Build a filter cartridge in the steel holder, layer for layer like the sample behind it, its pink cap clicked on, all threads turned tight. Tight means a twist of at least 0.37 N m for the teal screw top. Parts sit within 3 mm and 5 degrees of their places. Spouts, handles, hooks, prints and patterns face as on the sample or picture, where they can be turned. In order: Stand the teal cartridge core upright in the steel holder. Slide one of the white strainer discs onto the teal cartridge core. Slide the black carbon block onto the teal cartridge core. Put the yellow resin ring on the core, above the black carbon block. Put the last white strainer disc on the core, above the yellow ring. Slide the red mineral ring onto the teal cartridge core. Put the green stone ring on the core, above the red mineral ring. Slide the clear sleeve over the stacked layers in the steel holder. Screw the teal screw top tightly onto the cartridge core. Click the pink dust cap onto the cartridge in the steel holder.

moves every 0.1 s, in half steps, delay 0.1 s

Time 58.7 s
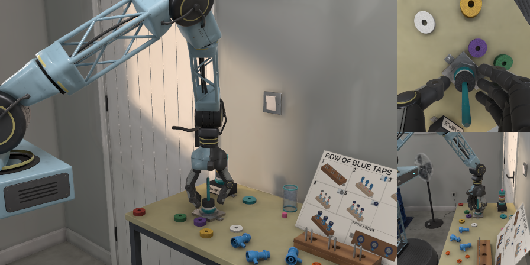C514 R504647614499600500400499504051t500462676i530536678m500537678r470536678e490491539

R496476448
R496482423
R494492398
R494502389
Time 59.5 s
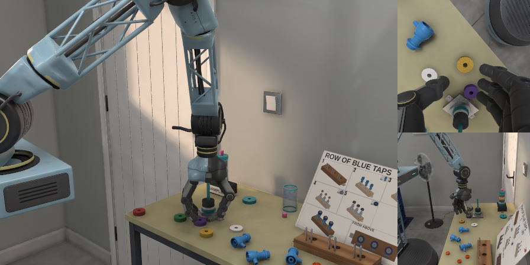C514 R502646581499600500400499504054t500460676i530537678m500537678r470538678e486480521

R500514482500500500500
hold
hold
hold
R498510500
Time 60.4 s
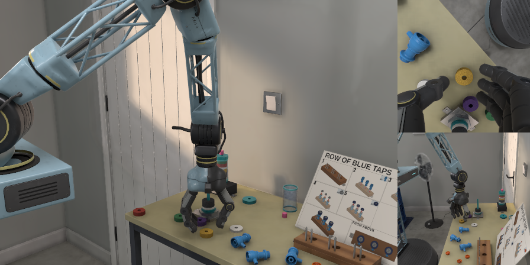C514 R502652578499600500400499504054t500460676i530537678m500537678r470538678e488483522

R500526500t500504500i500498500m500498500r500498500e509516514
Rt500501500r500499500e504508509
R500504500i500499500
Rt500504500i500498500m500498500r500498500
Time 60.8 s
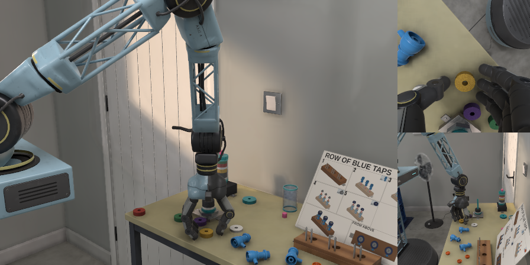C514 R502656578499600500400499504050t500462676i530536678m500536678r470537678e490486524

Rt500507499i500497499m500496499r500496499
Rt500509498i500496499m500495499r500495499
Rt500509498i500496499m500495499r500495499
Rt500507499i500496500m500496500r500496500
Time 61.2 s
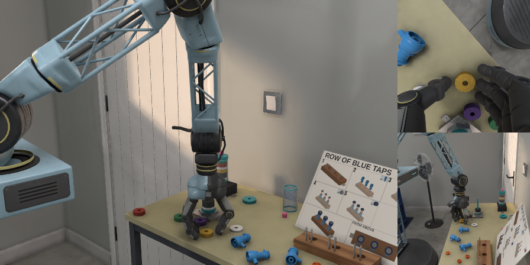C514 R502657578500600500400500504043t500466675i530533677m500533678r470533677e490486525

Rt500505500i500496500m500496500r500496500
Rt500504500i500496500m500496500r500496500
Rt500504500i500496500m500495500
Rt500505499m500494499r500497500
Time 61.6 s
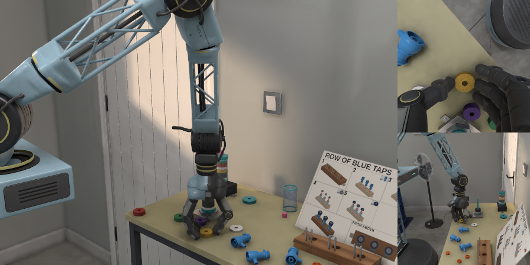C514 R502657578499600500400499504034t500472674i530527677m500530678r470528677e490486524

R500500500t500505499i500497500r500497500
R500488502t500505499m500493499
R501472504500498500500t500505499i500498500r500498500
R501446515500494500500t500505499
R502426527500492500500t500506499i500498500m500492499r500498500
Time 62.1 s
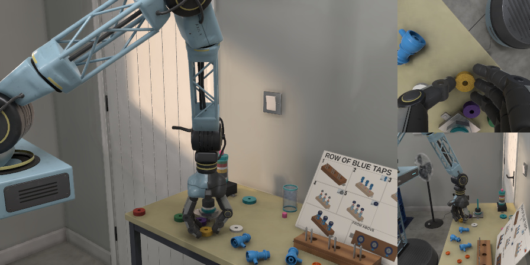C514 R502654579499600500400499503033t500473674i530525677m500530678r470525677e490485523

R503414548500490500500
R505410563500490502500m500491498
R505412573500488502500i500499500m500490498r500499500
R506416578500488502500t500506499i500499500r500499500
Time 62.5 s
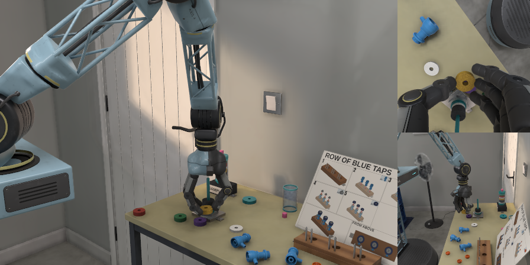C514 R502638587499600500400499497033t500474675i530523677m500530679r470523677e485477519

R504422585500490500500
R507432590500490500500
R505454583500492500500
R504476569502494500500t500507498i500499500m500489498r500499500
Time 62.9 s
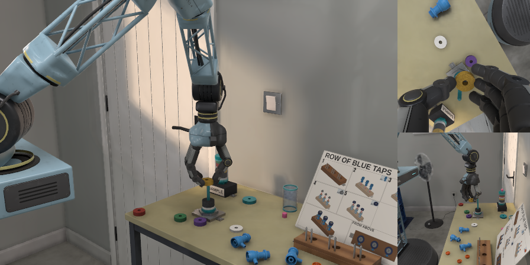C514 R503621606499600500401499488032t500474675i530522677m500530679r470522677e482475524

R503500546502496500500
R502516525
R500518508
hold
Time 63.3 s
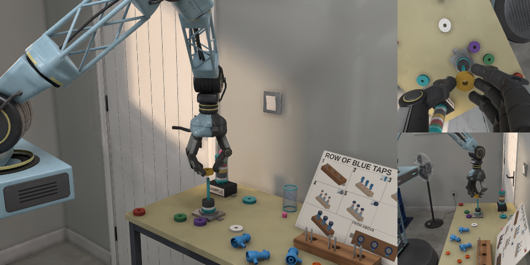C514 R504621614498600500401498486032t500474675i530521677m500530679r470522677e483477528

hold
hold
hold
R502508500
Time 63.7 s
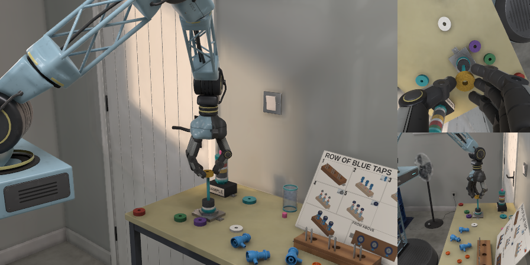C514 R504622614498600500401498486032t500474675i530521677m500530679r470522677e483478529

R504518501
R504526501
R502530500
R498542500
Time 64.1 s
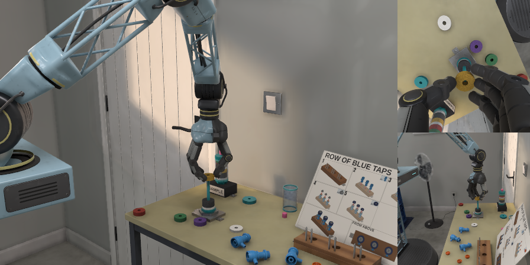C514 R505625614498600500401498486032t500474675i530521677m500530679r470522677e484480530

R498556500e521534517
R500564500
R500564498
R500550498
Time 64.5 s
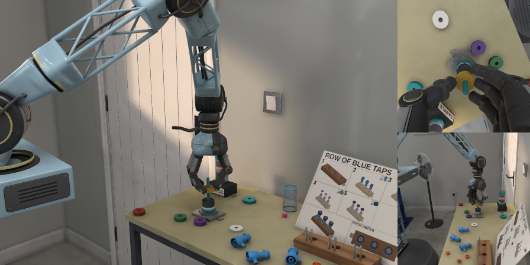C514 R505637614498600500401498486032t500474675i530521677m500530679r470521677e488486533

R498534501
R500516500
hold
hold
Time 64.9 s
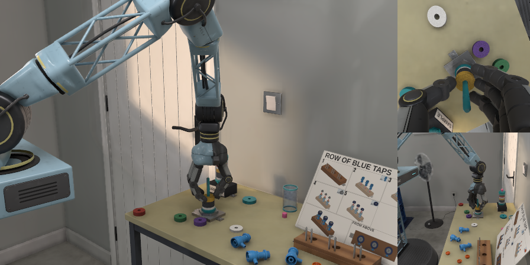C514 R504643614498600500401498486032t500474675i530521677m500530679r470521677e490490536

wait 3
Rm500489497
Rt500499502i500511504m500497500r500512504
Rt500475508i500543507m500518505r500539507
Rt500453506i500575496m500545503r500570498
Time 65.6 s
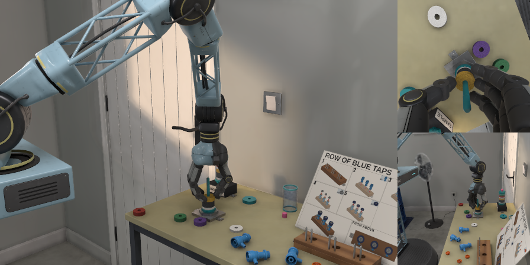C514 R505643614498600500401498486033t500473676i530523678m500530679r470524678e490490536

Rt500441499i500580483m500549500r500580483
Rt500453494m500538495r500557480
Rt500474494m500524494r500529485
Rt500487495i500515489r500516489
